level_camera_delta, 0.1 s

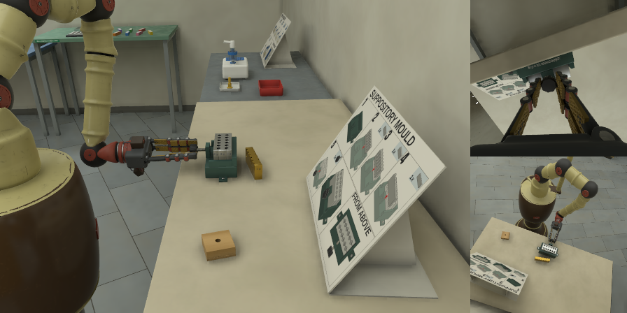R -142 492 1032, 100 0 0, 0 -27 96, 32. Base. Camera 1426, -1 45 90, 100 2 0

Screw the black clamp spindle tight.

R500501499551500501489 B500500500
